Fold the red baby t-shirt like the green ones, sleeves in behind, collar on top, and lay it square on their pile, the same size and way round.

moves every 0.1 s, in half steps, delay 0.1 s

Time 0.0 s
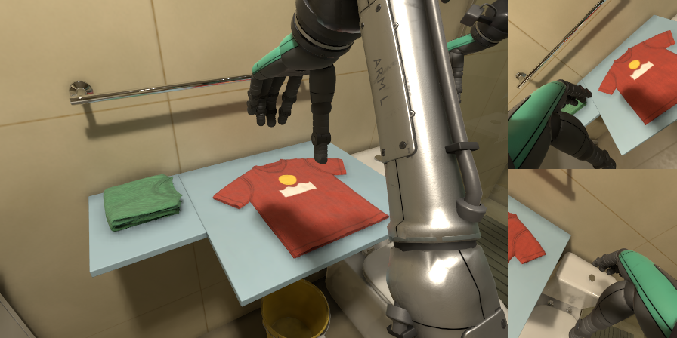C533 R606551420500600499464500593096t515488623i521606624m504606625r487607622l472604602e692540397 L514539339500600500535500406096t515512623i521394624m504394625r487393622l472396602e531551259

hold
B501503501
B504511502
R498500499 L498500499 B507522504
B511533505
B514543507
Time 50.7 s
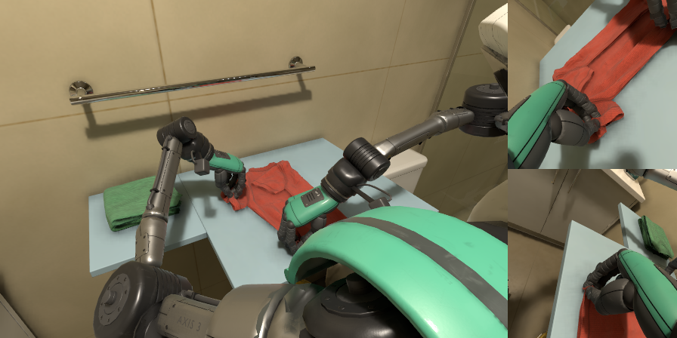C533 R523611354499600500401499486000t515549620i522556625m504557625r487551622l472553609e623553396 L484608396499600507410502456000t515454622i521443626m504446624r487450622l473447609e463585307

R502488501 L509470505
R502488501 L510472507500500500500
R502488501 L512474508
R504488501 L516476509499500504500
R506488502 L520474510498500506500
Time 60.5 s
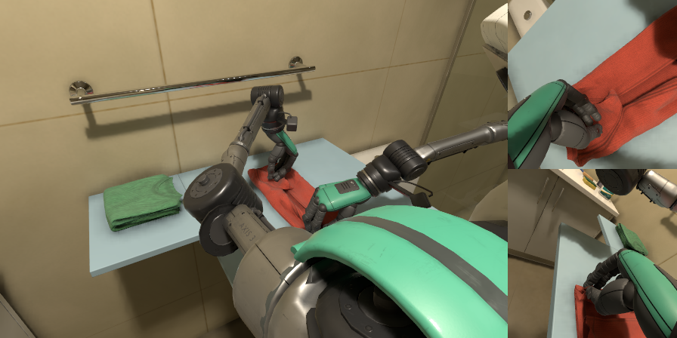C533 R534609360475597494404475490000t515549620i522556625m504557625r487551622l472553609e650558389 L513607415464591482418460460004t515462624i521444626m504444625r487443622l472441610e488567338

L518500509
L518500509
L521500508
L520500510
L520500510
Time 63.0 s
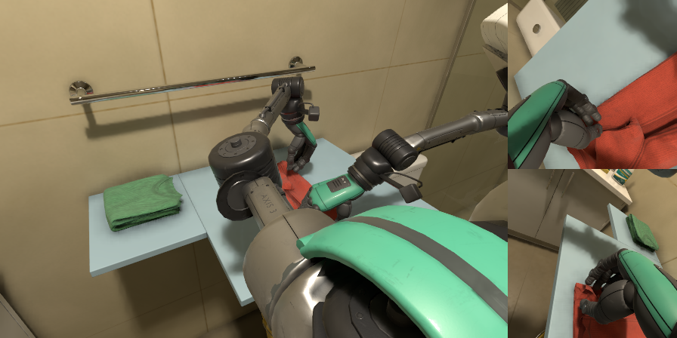C533 R534608360494600498401494488024t515527625i521566626m504566625r487567622l473569609e640553393 L525601420468594485416465459004t515462624i521444626m504444625r487443622l472441610e494556342

R500500500504498487500 L498464493505500491500
R502500501504498487500 L498470491504500493500t500502500i500499499m500499500r500499500l500499500
R503500503503498488500 L493476488502498492500
R503500503503498490500 L486480482503496490500t500503500i500497500m500497500r500497500l500498500
R501500502503500490500 L474482474505494491500t500503500r500497500l500497500
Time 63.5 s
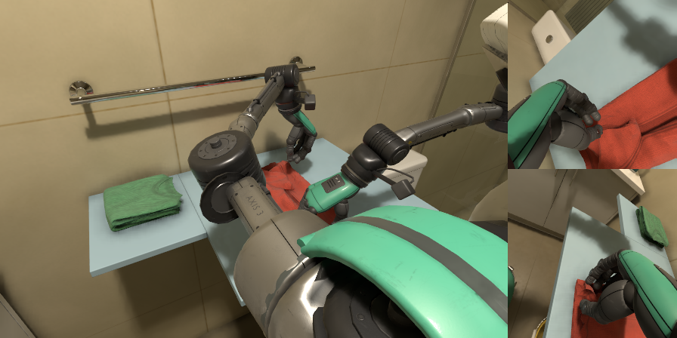C533 R534608360504600501401504486024t515527625i521566626m504566625r487567622l473569609e635551394 L524595418475596487414472457007t515464624i521443625m504443625r487442622l472440610e487556339

R504502501502500492500 L462482466505490491500t500503500i500496500m500496500r500496500l500497500
R504502501500500494500 L451480459505488489500t500505500i500495500m500495500r500495500l500495500
R505500504500500494500 L446482456505486489500t500503500i500497500m500497500r500497500l500497500
R507500504502500494500 L441484452505486489500t500506500i500494500m500494500r500494500l500494500e430510439
R507500504501500496500 L439486452505484491500t500503500i500497500m500497500r500497500l500497500
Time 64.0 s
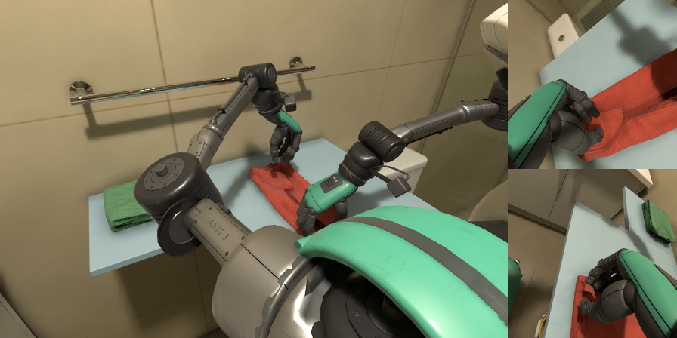C533 R536609361510599502402511486024t515527625i521566626m504566625r487567622l473569609e634550395 L511590406486599491418483446021t515471624i521436625m504435625r487435622l472433610e470559327

R508500502501500496500 L439488452505486491500t500508500i500492500m500493500r500493500l500493500
R505500504501500496500 L444488455505486491500t500503500i500497500m500498500r500498500l500498500
R505500504501500496500 L449490461504488493500t500507500i500493500m500493500r500493500l500493500
R505500504 L455492467504490495500t500502500i500498500m500497500r500498500l500498500
R504500501501500498500 L467494476503492497500t500505500i500495500m500495500r500495500l501495499
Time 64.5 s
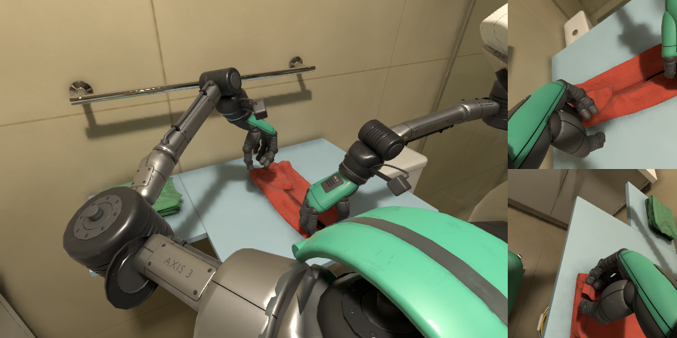C533 R537609362513599502402513486024t515527625i521566626m504566625r487567622l473569609e634549395 L498588396493600494423491436034t515477624i521428625m504428625r487428622l472426610e458562311

R504500501 L480496484501494498500
Ll500497500
L499500498
L500500500500500500500
hold
hold
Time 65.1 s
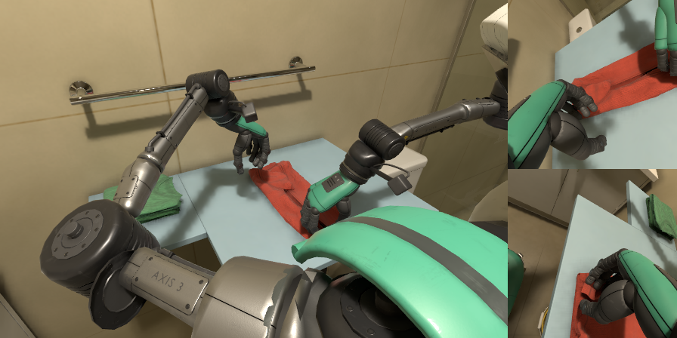C533 R538609362514599502402514486024t515527625i521566626m504566625r487567622l473569609e634549395 L496587395494600494425491435040t514480624i521426625m504426625r487425622l472423609e456562308

R500504500
R500508500
R502510501
R502508499
R502508499
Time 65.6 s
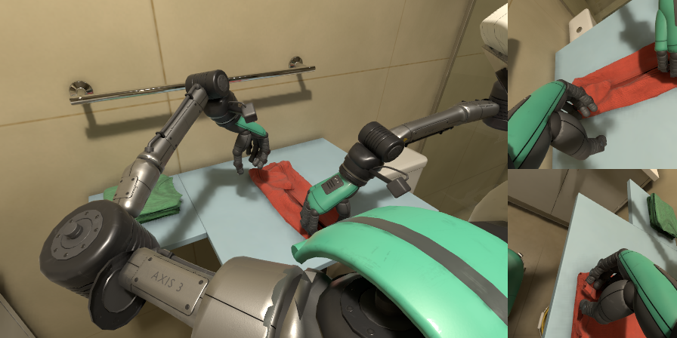C533 R538610362513599503402514486024t515527625i521566626m504566625r487567622l473569609e634550395 L496587395494600494425491435040t514480624i521426625m504426625r487425622l472423609e456562308

R502510499
R502512501
Ri500501500
R504508499
Rm500502501
Rt500500499i500502500
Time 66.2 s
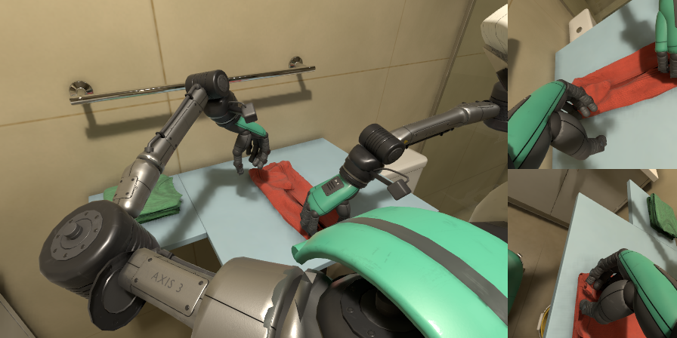C533 R538611362513599503402513486023t515527624i521565625m504565625r487567622l473569609e635550394 L496587394494600494425491435040t514480624i521426625m504426625r487425622l472423609e456562308

Ri500502501
Ri500503501
R502508501m500502501
R502510501
Rt500502500i500501500m500500501r500496500l500496500
Rt501506499i500498500m500499500r500494500l500494500
Rt501510498i500496499m500498499
hold
Rt500503499m500499500r500498500l500498500
